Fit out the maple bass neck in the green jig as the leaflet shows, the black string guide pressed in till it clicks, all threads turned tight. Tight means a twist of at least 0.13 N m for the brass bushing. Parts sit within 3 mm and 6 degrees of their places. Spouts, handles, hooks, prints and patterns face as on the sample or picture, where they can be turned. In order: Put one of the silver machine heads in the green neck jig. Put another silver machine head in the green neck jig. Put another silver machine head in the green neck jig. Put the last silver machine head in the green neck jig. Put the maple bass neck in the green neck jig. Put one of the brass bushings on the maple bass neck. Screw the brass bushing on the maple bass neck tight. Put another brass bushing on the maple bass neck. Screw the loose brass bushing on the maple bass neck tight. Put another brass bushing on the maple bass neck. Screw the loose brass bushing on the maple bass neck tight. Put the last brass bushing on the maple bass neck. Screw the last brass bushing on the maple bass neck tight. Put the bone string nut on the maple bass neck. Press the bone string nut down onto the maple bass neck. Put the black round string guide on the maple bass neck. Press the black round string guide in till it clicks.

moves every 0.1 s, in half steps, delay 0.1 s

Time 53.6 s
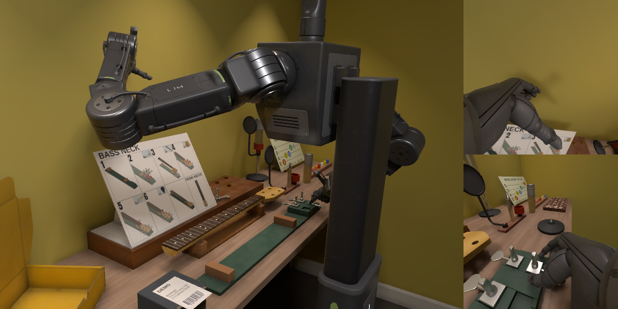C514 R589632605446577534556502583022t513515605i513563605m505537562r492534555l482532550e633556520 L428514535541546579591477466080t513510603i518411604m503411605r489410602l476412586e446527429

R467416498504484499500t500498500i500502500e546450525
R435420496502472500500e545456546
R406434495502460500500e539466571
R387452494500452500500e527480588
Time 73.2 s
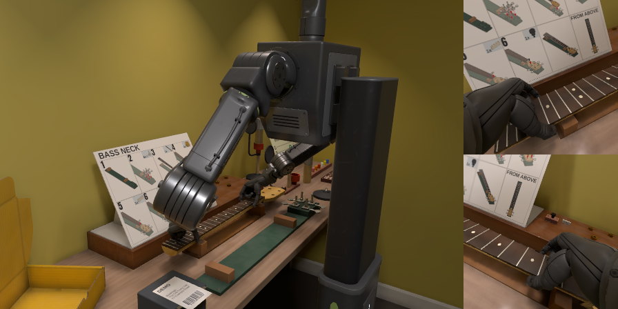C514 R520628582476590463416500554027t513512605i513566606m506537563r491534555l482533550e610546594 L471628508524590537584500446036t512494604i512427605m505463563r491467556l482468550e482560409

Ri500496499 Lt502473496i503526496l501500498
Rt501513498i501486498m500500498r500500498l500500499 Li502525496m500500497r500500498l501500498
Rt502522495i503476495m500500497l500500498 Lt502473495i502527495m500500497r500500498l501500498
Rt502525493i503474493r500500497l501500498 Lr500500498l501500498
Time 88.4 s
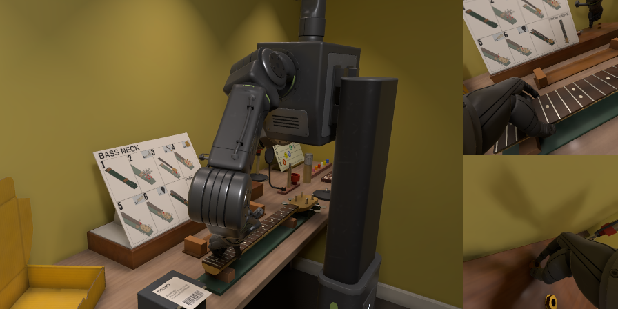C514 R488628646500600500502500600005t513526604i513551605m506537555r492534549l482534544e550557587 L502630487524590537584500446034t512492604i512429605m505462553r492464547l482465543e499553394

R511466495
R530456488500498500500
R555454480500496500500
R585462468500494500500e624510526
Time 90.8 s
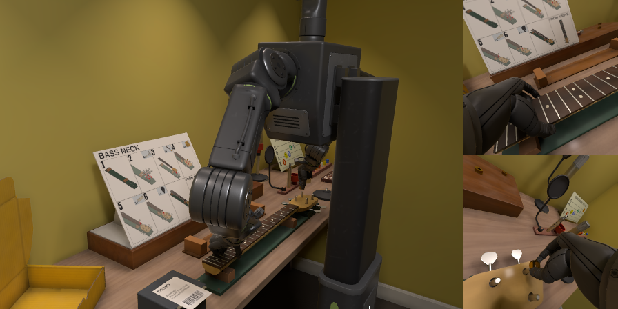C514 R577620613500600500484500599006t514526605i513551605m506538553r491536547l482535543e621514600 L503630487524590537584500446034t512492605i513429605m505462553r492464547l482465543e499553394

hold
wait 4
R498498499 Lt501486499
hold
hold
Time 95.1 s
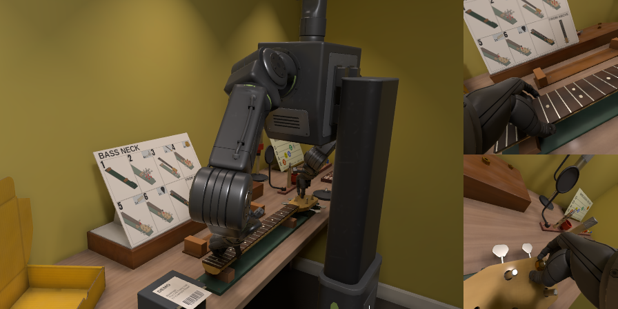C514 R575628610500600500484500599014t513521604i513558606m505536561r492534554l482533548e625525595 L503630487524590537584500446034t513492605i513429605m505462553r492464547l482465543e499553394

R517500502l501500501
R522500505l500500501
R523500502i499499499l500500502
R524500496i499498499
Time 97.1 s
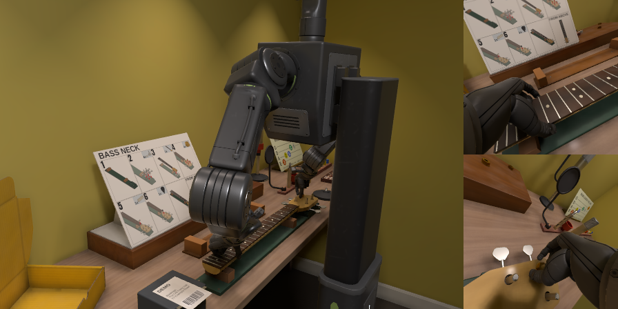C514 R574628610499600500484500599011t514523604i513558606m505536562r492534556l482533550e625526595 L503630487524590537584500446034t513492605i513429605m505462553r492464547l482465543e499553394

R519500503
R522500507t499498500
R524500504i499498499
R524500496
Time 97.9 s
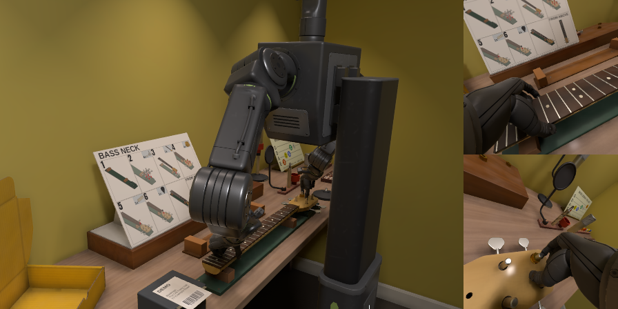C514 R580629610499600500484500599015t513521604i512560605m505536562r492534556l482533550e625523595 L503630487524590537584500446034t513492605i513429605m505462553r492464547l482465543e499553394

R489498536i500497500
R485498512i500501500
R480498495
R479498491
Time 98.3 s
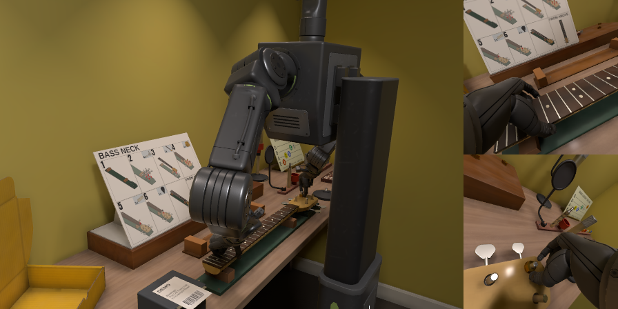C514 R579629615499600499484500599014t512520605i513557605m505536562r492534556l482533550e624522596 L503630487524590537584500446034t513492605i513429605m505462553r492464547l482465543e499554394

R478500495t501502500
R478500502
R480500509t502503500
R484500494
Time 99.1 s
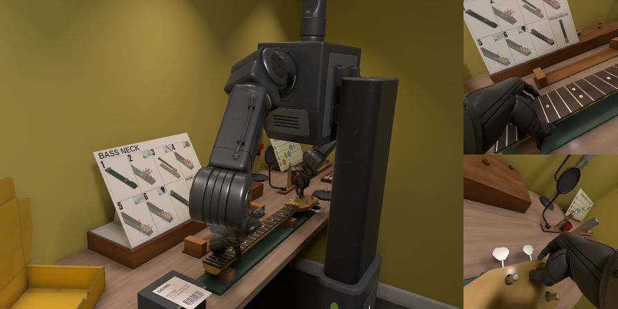C514 R574629610499600500484500599012t514523604i513558605m505536562r492534556l482533550e625526594 L503630487524590537584500446034t513492605i513429605m505462553r492464547l482465543e499553394

R519500503
R520500507i500499500
R524500504i500498500
R524500496
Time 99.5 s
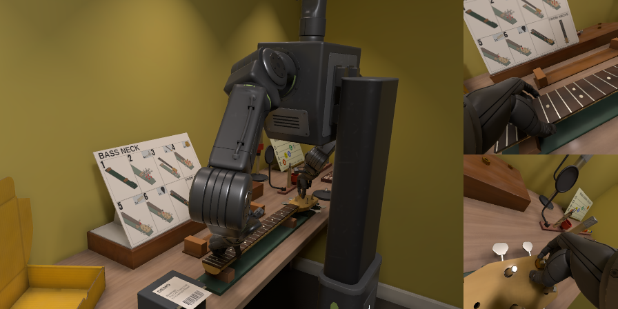C514 R577628610499600500484500599014t513521604i513559605m505536562r492534556l482533550e625525595 L502630487524590537584500446034t513492605i513429606m505462553r492464547l482465543e499554394

R524500488i499497500
R517500504i500495500
R511500534i500494499
R500500549i501492499
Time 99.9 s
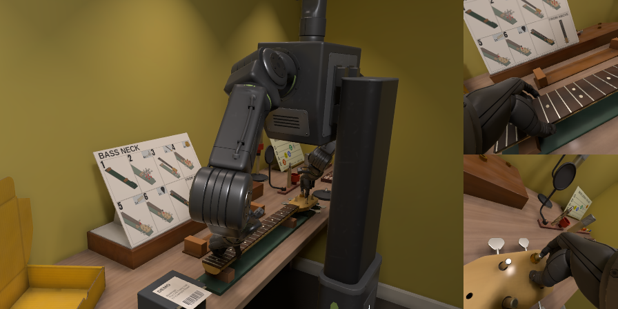C514 R580629610499600500484500599015t513521604i512561606m505536562r492534556l482533550e625523595 L503630487524590537584500446034t513492605i513429605m505462553r492464547l482465543e499553394

R489500536i500497499
R483500513i500501500
R480498495
R479498491
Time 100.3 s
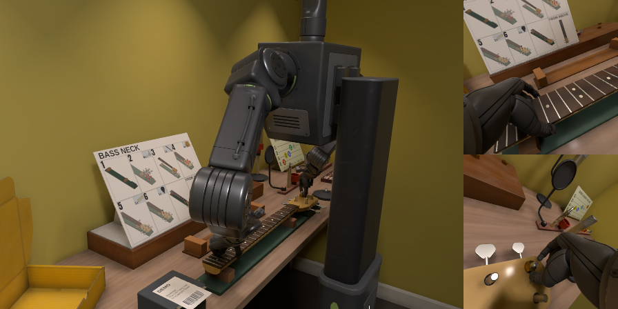C514 R579629615499600499484501599014t512520604i513556605m505536562r492534556l482533550e624523596 L503630487524590537584500446034t513492605i513429605m505462553r492464547l482465543e499554394

R478498495
R478500502t502502500
R479500507
R484500494t503504500
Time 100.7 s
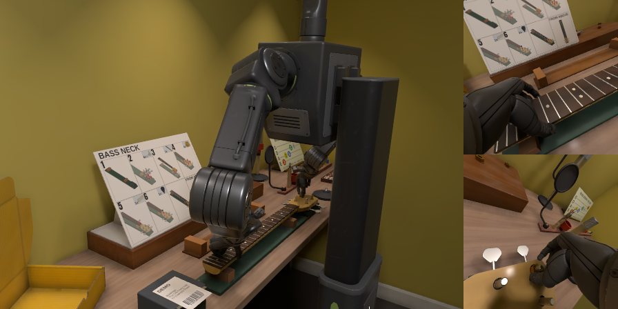C514 R576629614499600500484500599016t511518605i513557605m505536562r492534556l482533550e625525595 L503630487524590537584500446034t513492605i513429605m505462553r492464547l482465543e499554394

R492500463
R501500448t502505499
R510500460t500502500
R517498485t499499500
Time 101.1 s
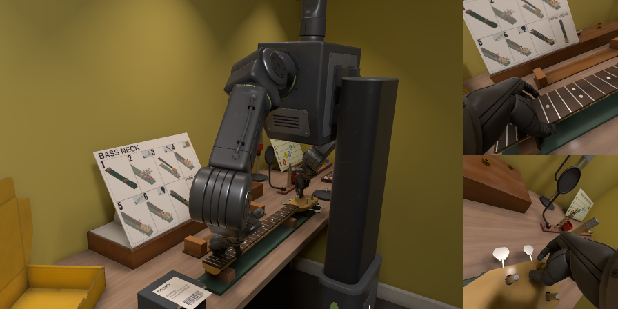C514 R574629610499600500484500599012t514522604i513557605m505536562r492534556l482533550e625526594 L503630487524590537584500446034t513492605i513429605m505462553r492464547l482465543e499554394

R519498503
R522500507
R523500502
R524500496i499498500
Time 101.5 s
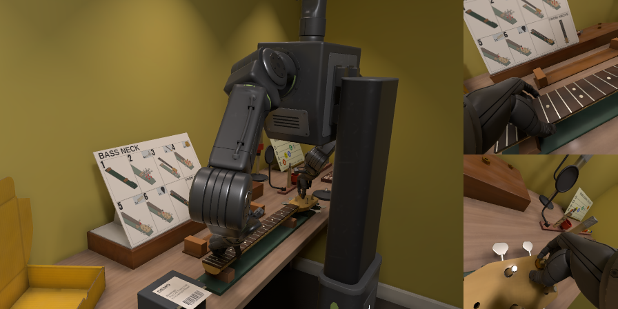C514 R577629610499600500484500599014t513521604i513559605m505536562r492534556l482533550e625525594 L502630487524590537584500446034t513492605i513429606m505462553r492464547l482465543e499554394

R524500488
R519500485i499495499
hold
Ri501493499
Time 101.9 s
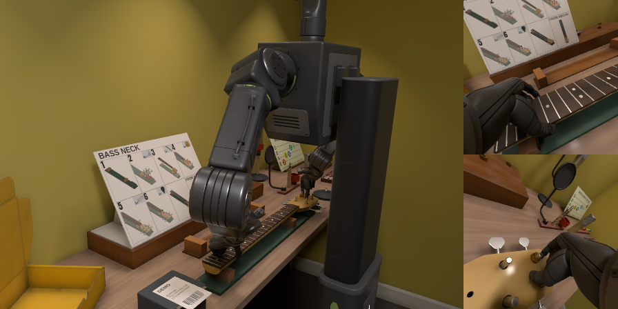C514 R580629609499600500484500599015t513521604i512562606m505536562r492534556l482533550e625523595 L502630488524590537584500446034t513492605i513429605m505462553r492464547l482465543e499553394

Ri501492499
hold
Ri501492499
hold
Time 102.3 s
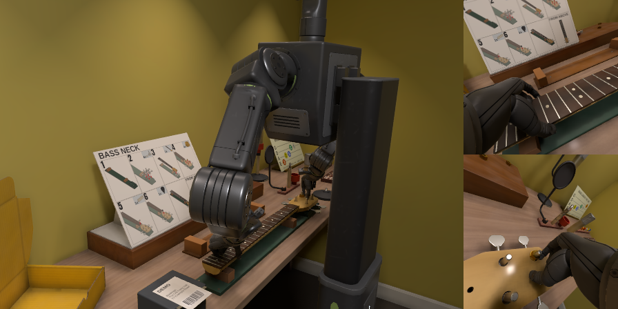C514 R581629608499600500484500599014t513521604i512559606m505536562r492534556l482533550e626523595 L503630487524590537584500446034t512492605i513429605m505462553r492464547l482465543e499553394

R498498500
R496498526i501493498
R493500553
R489500552
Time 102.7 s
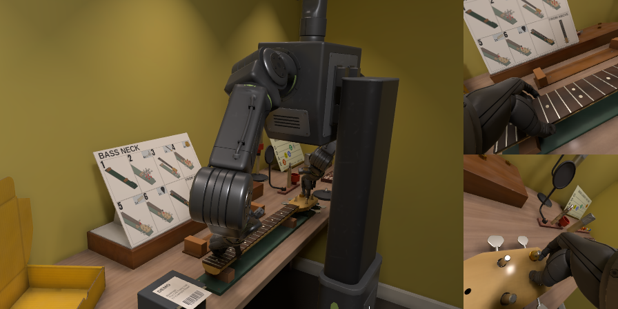C514 R581629610499600500484500599012t513521604i513555605m505536562r492534556l482533550e625523595 L503630487524590537584500446034t512492605i513429605m505462553r492464547l482465543e499553394

R485498531
R483498504i500504501
R482498492i500505502
R479498491
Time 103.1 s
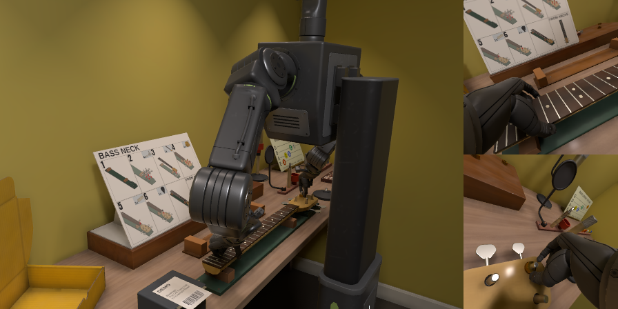C514 R578629615499600499484500599013t511520605i513554604m505536562r492534556l482533550e625523596 L503630487524590537584500446034t513492605i513429605m505462553r492464547l482465543e499553394

R476500496t502502500
R478500504
R479500507t503503500
R487500483t503504499
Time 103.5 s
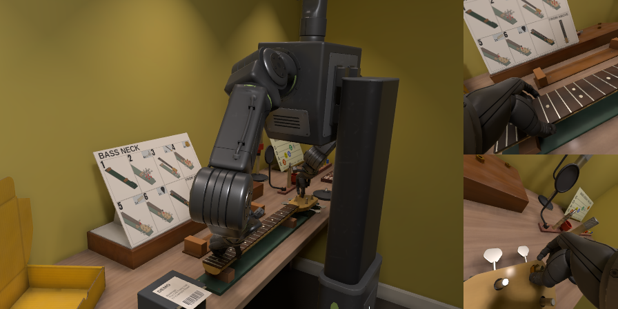C514 R576629614499600499484500599016t511518605i513557606m505536562r492534556l482533550e625525595 L503630487524590537584500446034t513492605i513429605m505462553r492464547l482465543e499554394

R496500453t503506499e502512493
R506500451i499501500e503502497
R513500470t500501500
R517498494t499499500
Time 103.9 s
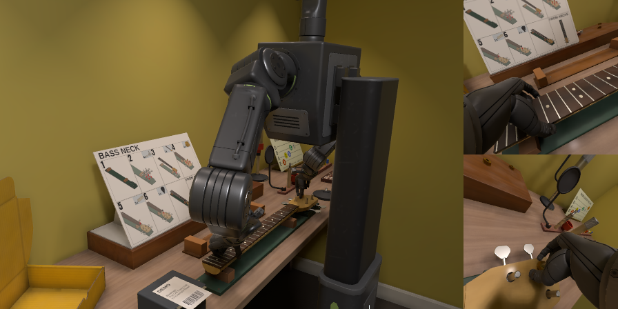C514 R574629609499600500484500599011t514523604i513558606m505536562r492534556l482533550e625527594 L503630487524590537584500446034t513492605i513429606m505462553r492464547l482465543e499554394

R520500505
R524500506i500498499
R525500502t499499500
R525500494
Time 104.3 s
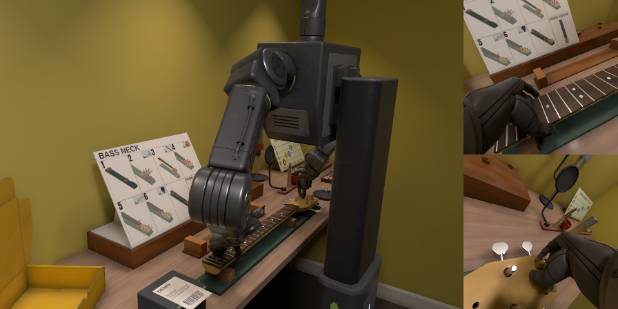C514 R577629610499600500484500599014t513522604i513560606m505536562r492534556l482533550e625525595 L502630487524590537584500446034t513492605i513429606m505462553r492464547l482465543e499554394

R522500490i500496499
R514500515i500494499
R506500546
R494498547i501494499
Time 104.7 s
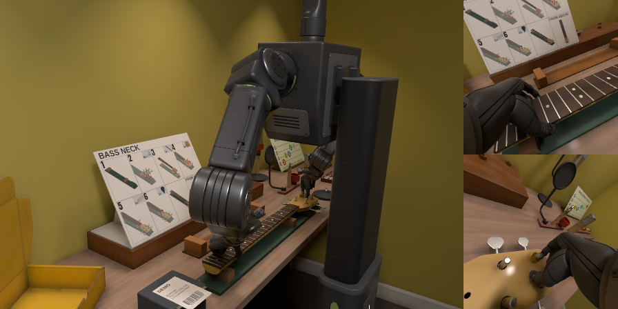C514 R580629610499600500484500599014t513521604i512558605m505536562r492534556l482533550e625523595 L503630487524590537584500446034t513492605i513429606m505462553r492464547l482465543e499554394

R487498528i500499500
R482498503i500501500
R481500490
R477498491i499502500
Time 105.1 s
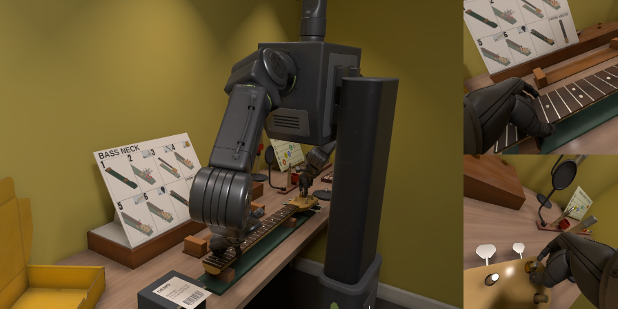C514 R578629615499600499484500599014t511520604i513556605m505536562r492534556l482533550e624523596 L503630487524590537584500446034t513492605i513429606m505462553r492464547l482465543e499554394

R477498498
R479500505t502502500
R481500507t502503500
R487500483t503504500
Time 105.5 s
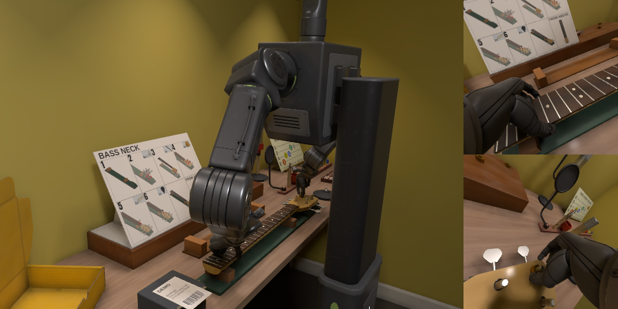C514 R575629614499600500484500599016t511518605i512558605m505536562r492534556l482533550e624525595 L503630487524590537584500446034t513492605i513429606m505462553r492464547l482465543e499554394

R496500452t502506500i500500501
R506500451
R513500470t500501500
R517500494t499498500
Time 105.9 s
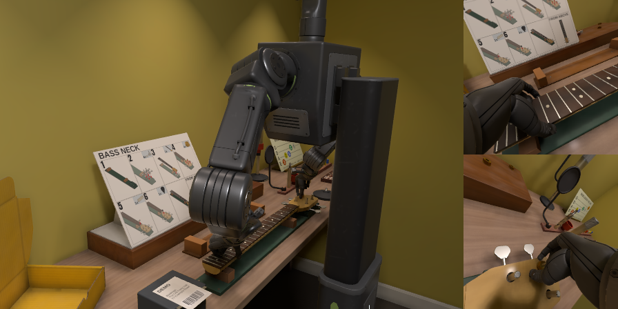C514 R574629609499600500484500599012t514523605i512559606m505536562r492534556l482533550e625527594 L503630487524590537584500446034t513492605i513429606m505462553r492464547l482465543e499554394

R520500505
R522500507i500498499
R525500502
R525500494i500497499
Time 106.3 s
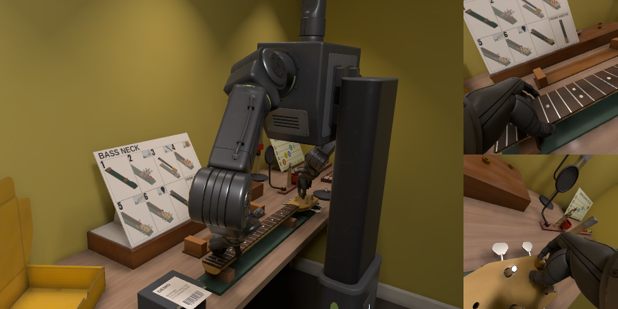C514 R577629610499600500484500599014t513521605i513560606m505536562r492534556l482533550e625525595 L502630487524590537584500446034t513492605i513429606m505462553r492464547l482465543e499554394

R522500490
R514500515i500494499
R505500544i500493499
R495500547i500493499
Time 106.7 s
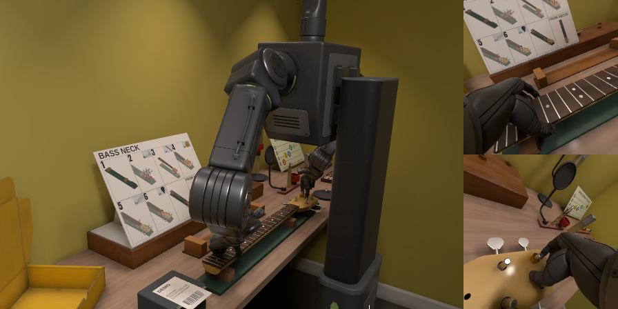C514 R580629610499600500484500599015t513521605i513561605m505536562r492534556l482533550e625523595 L502630488524590537584500446034t513492605i513429606m505462553r492464547l482465543e499554394

R489500528i500499500
R483500504i500502501
R480500493
R477500491i500502500
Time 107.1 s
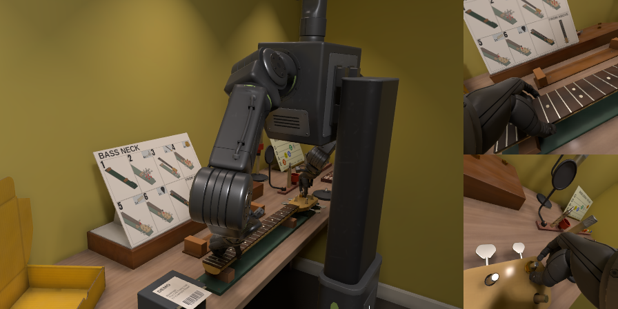C514 R579629615499600499484500599014t511520605i513556605m505536562r492534556l482533550e624523596 L503630487524590537584500446034t513492605i513429606m505462553r492464547l482465543e499554394

R476500496
R476500504t502503500
R479500507t503503499
R487500483
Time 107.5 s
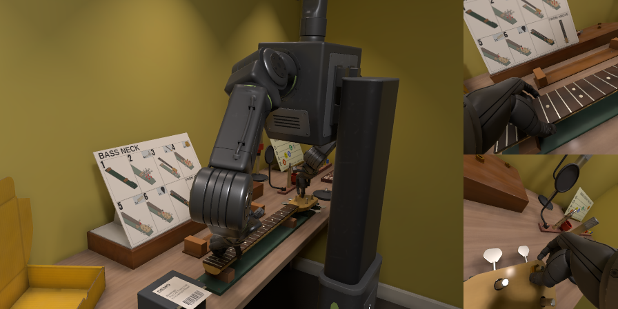C514 R575629614499600499484500599016t511518605i513558605m505536562r492534556l482533550e625525595 L503630487524590537584500446034t513492605i513429606m505462553r492464547l482465543e499554394

R496500453t503505499
R506500451t502505499
R513500470t500501500
R517500494t499499500
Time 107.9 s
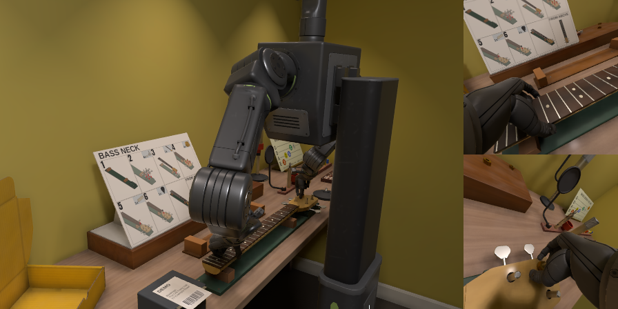C514 R574629609499600500484500599012t514523604i513558605m505536562r492534556l482533550e625527594 L502630487524590537584500446034t513492605i513429606m505462553r492464547l482465543e499554394

R520500507
R522500507
R525500502i499498500
R525500494
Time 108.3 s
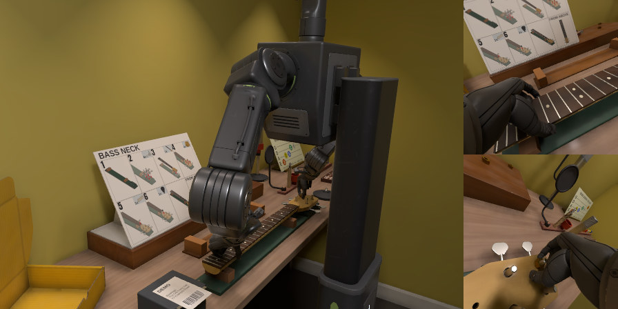C514 R577629610499600500484500599014t513521604i513560605m505536562r492534556l482533550e625525594 L502630487524590537584500446034t513492605i513429606m505462553r492464547l482465543e499554394

R522500490i499496500
R514500515
R507500544i500493499
R497502546
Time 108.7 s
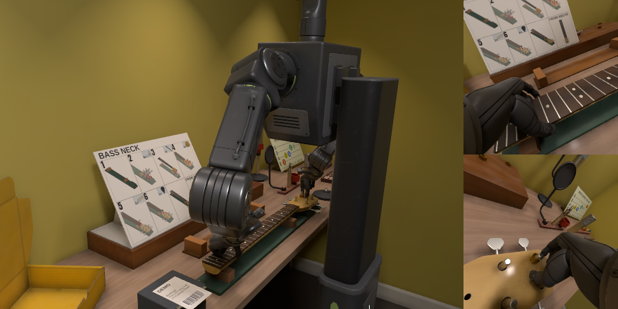C514 R580629610499600500484500599014t513521604i512559606m505536562r492534556l482533550e625523595 L503630487524590537584500446034t513492605i513429606m505462553r492464547l482465543e499554394

R489500528
R483500504i500501500
R480500493t500500501
R478500493i500503501
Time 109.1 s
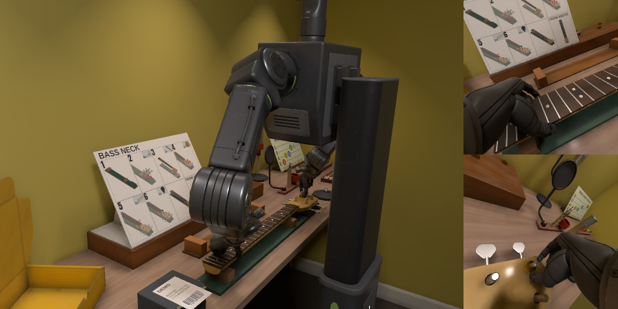C514 R579629615499600499484500599012t512520604i513554605m505536562r492534556l482533550e625523596 L503630487524590537584500446034t513492605i513429606m505462553r492464547l482465543e499554394

R476500496
R478500504t503502500i500502500
R479500507i500502500
R496500499t505502500i500502500
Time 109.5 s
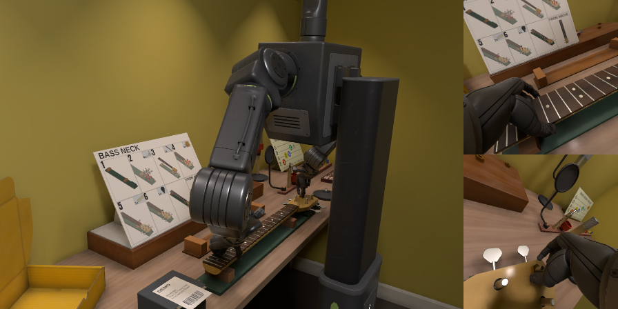C514 R575629614499600500484500599016t510518605i513557605m505536562r492534556l482533550e625525595 L503630487524590537584500446034t513492605i513429606m505462553r492464547l482465543e499554394

R512498482t504504499
R519498479
R516498481
Rt499500500
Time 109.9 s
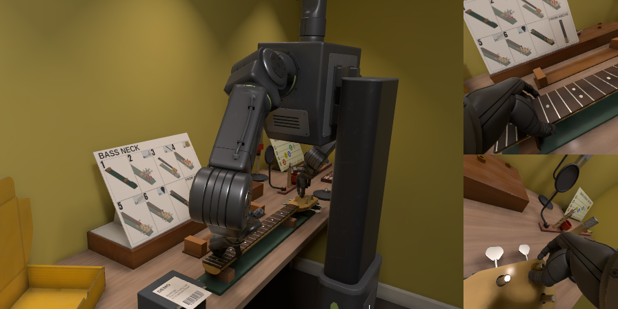C514 R576629613499600500484500599014t514521604i513559606m505536562r492534556l482533550e625525595 L503630487524590537584500446034t513492605i513429606m505462553r492464547l482465543e499554394

Rt499499500
R501500498t499498500
Rt499499500
hold
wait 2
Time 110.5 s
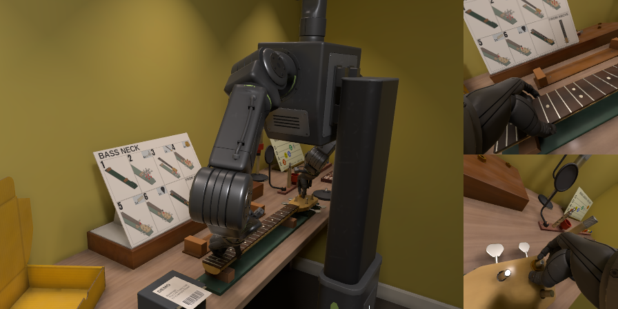C514 R577629612499600500484500599015t513520604i513559606m505536562r492534556l482533550e625524595 L503630487524590537584500446034t513492605i513429606m505462553r492464547l482465543e499554394

Re514510484
R500500498e530522465
R500500498e547534442
Re555544424
Re557556407
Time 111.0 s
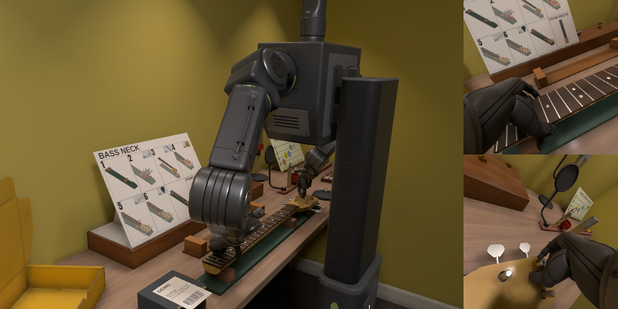C514 R577629612499600499484500599015t513520604i513559606m505536562r492534556l482533550e628527591 L502630487524590537584500446034t513492605i513429606m505462553r492464547l482465543e499554394

Re556564390
Re548572380
Re535578371
Re521582366
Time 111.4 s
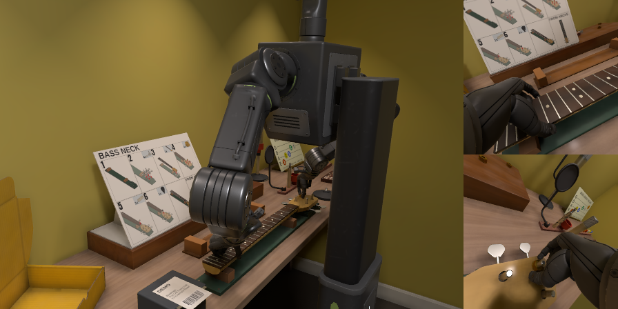C514 R577629612499600499484501599015t513520604i513559606m505536562r492534556l482533550e636535577 L503630487524590537584500446034t513492605i513429606m505462553r492464547l482465543e499554394

Re504586365
Re488586367
R500500500e472586369
Re457586373
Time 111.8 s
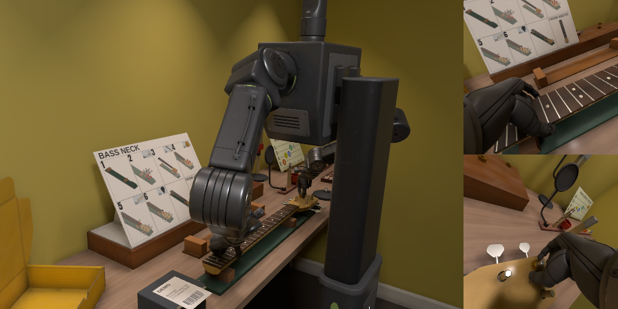C514 R577629612499600499484501599015t513520604i513559606m505536562r492534556l482533550e639548557 L503630487524590537584500446034t513492605i513429606m505462553r492464547l482465543e499554394

Re441584377
Re427580385
R500500498502496500500e420570399
R500500498502472500500e467528451
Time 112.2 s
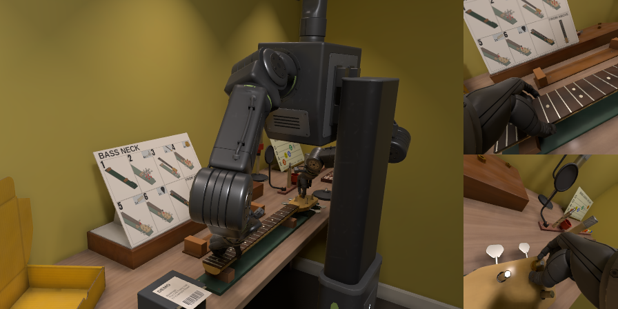C514 R577629612499600499484501599015t513520604i513559606m505536562r492534556l482533550e631560538 L503630487524590537584500446034t513492605i513429606m505462553r492464547l482465543e499554394

R500500498502444500500
R500500500502420500500
R502500501502408500500
R502500501500402500500
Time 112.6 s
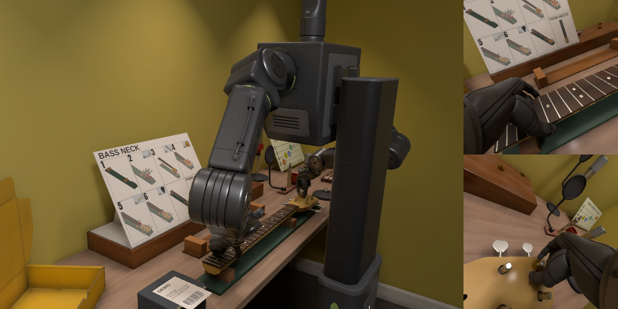C514 R577629612500600500464500593015t513520604i513559606m505536562r492534556l482533550e631561536 L502630487524590537584500446034t513492605i513429606m505462553r492464547l482465543e499554394

R502500500500400500500
R500500498498400500500
R500502498498400500500
R500502498498402500500
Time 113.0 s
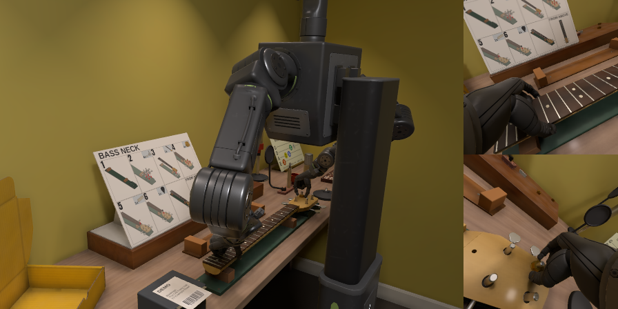C514 R577629612500600501422499563015t513520604i513559606m505536562r492534556l482533550e642540562 L503630487523590537584500446034t513492605i513429605m505462553r492464547l482465543e499554394

R502500500500402500500
R507498502500402500500
R514498505500402498500i500498500
R518500506497422497500t497505500i500494500
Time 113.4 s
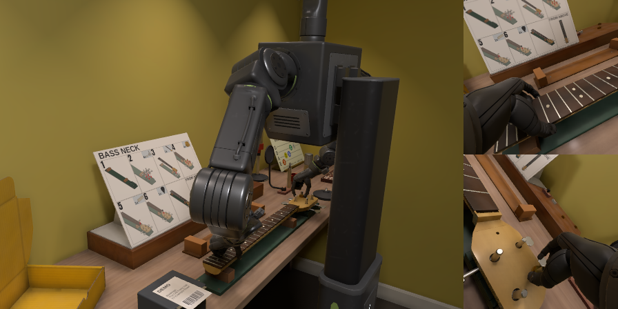C514 R574629611498600501401498517017t515518604i513559606m505536562r492534556l482533550e627520594 L503630487524590537584500446034t513492605i513429606m505462553r492464547l482465543e499554394

Rt497499500
Rt496499500i500494500
Ri500494500
Ri501493499
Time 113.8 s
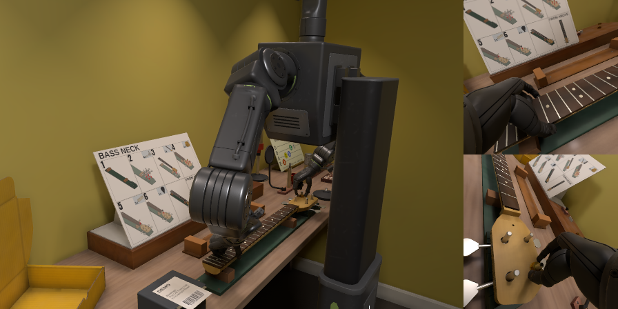C514 R576629612498600500401498484013t514519604i513554606m505536562r492534556l482533550e622518599 L503630487524590537584500446034t513492605i513429606m505462553r492464547l482465543e499554394

Ri501492499
Rt500503500
R504500499t501516496i502484494m500500499r500500498l500500499
Rt503527491i505474486m500500497l501500498
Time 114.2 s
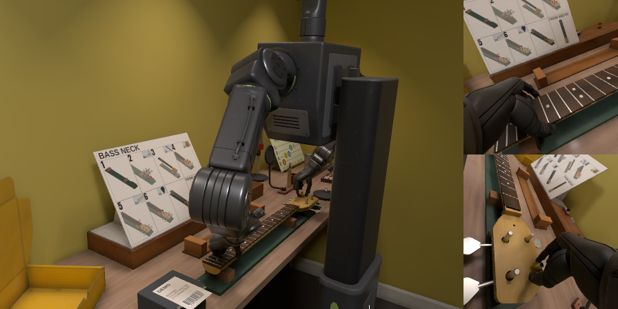C514 R576629612499600499401499483011t513519604i513550606m505536562r492534556l482533550e622518599 L502630487524590537584500446034t513492605i513429606m505462553r492464547l482465543e499554394

Rt504530488i507470482r500500497
R504500501502500500500t502528488m500500497l501500498
Rt500527489i506471483m500500497r500500498l500500498
Rt499525489r500500498l500500498
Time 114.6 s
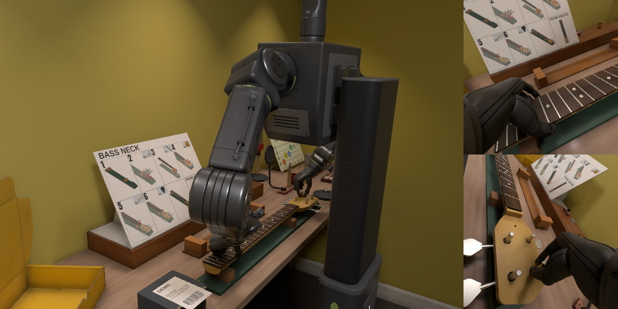C514 R576629611499600499401499483002t516527603i514546604m505536560r492534553l483533548e622519599 L503630487524590537584500446034t513492605i513429606m505462553r492464547l482465543e499554394

Rm500500497r500500498l500500498
Rr500500498
Rt498524489i506472482m500500498r500500498l500501498
R500500500500500500500m500500498r500500498
hold
